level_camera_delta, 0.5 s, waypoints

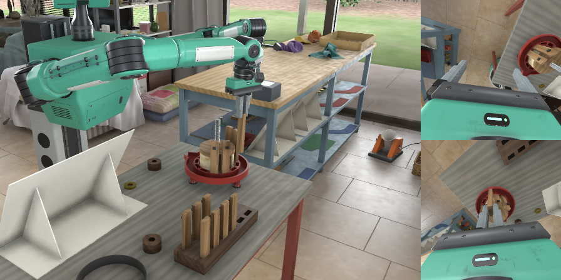R 111 471 1262, -1 100 0, -82 -1 -57, 11. L 172 465 1615, 0 100 -1, -44 -1 -90, 110. Base. Camera 768, 1 41 91, 100 -2 0

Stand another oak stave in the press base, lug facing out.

R502500577500569499489 L500500500 B500500500
